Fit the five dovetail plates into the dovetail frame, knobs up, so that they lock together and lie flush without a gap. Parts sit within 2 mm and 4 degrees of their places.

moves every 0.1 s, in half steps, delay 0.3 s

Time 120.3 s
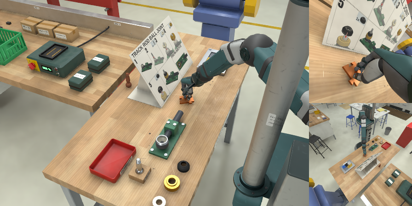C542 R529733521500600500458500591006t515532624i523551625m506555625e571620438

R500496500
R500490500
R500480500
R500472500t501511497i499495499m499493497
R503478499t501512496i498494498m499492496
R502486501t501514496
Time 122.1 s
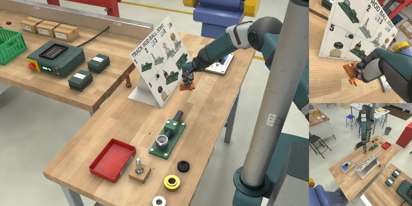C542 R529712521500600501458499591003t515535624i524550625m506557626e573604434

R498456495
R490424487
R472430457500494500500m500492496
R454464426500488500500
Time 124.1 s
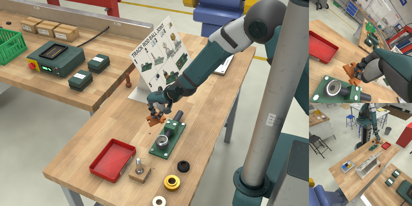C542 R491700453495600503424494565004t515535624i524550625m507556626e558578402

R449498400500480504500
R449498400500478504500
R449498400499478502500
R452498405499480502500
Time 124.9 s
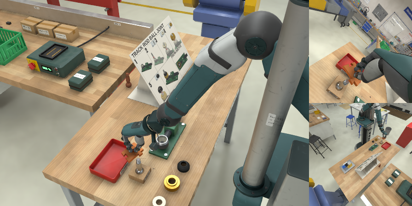C542 R470700413490599502409490539004t515535624i524550625m507556626e549578385

hold
hold
B501500500
B504500500
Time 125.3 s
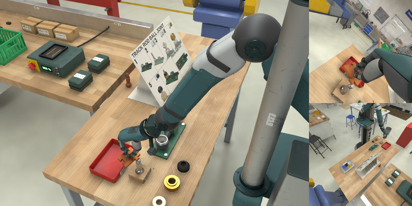C542 R468700410489599502408490538004t515535624i524550625m507556626e548578384

B508500500
B513500500
B518500500
B523500500
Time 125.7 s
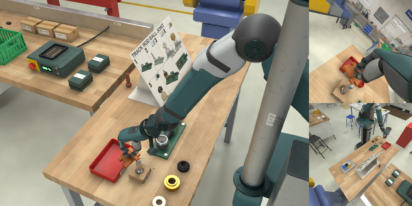C542 R468700410489599502408490538004t515535624i524550625m507556626e548578384

B527500500
B531500500
B536500500
B540500500
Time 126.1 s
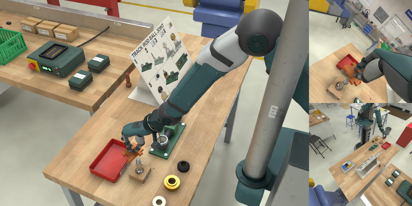C542 R472700416489599502408490538004t515535624i524550625m507556626e552578391

B544500500
B547500500
B551500500
B555500500
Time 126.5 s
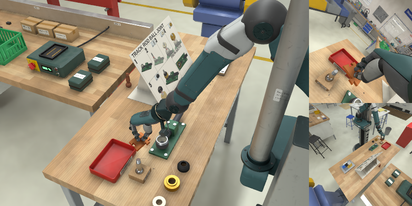C542 R478700429489599502408490538004t515535624i524550625m507556626e558578404

B558500500
B560500500
B563500500
B566500501
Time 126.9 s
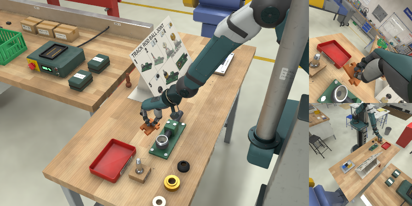C542 R488700449489599502408490538004t515535624i524550625m507556626e568578423

B569500501
B571500500
B572500500
B574500500
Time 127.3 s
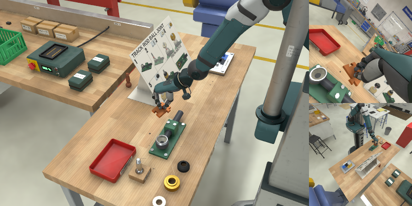C542 R500700472489599502408490538004t515535624i524550625m507556626e580578447

B576500500
B576500500
B577500500
B577500500
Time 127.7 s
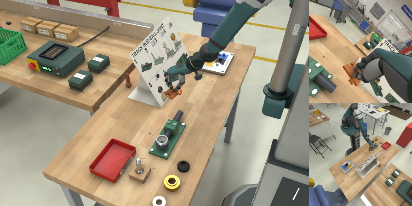C542 R513700500489599502408490538004t515535624i524550625m507556626e593578474

B577500500
B577500500
B578500500
B577500501
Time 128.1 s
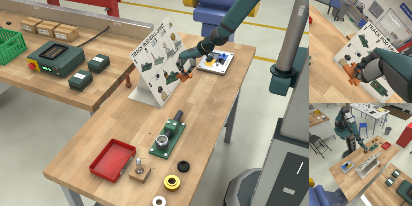C542 R528700529489599502408490538004t515535624i524550625m507556626e608578503

B576500501
B574500500
B572500500
B571500500
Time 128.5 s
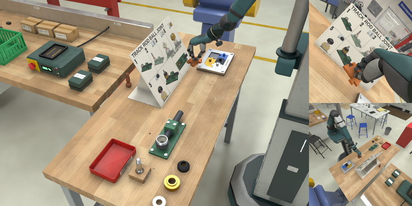C542 R542700558489599502408490537004t515535624i524550625m507556626e622578533

B569500500
B566500500
B564500500
B562500500
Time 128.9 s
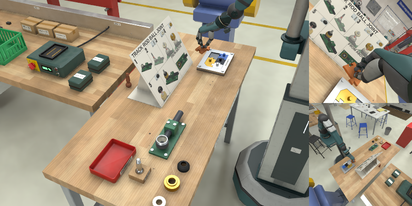C542 R556700586489599502408490537004t515535624i524550625m507556626e636578560

B558500500
B555500500
B552500500
B548500500
